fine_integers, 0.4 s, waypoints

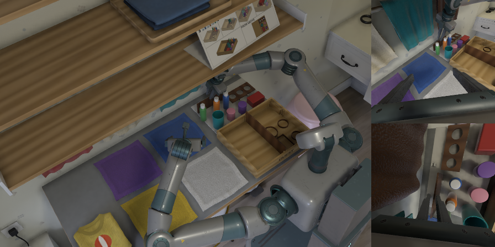R 743 -80 100, 34 -4 -94, -93 11 -34, 18. L 532 244 230, 51 -50 -70, -70 -71 0, 128. Base. Camera -301 830 1588, 52 -36 -78, -65 -75 -8
74342,-7995,9968,-19216,21526,-3829,1831,53160,24436,22978,24524,-10010,10403,12800,0,0,0

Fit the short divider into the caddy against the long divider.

74721,-8052,6681,-19568,21922,-3039,1831,53159,24420,22985,24529,-10014,10402,12800,0,0,0
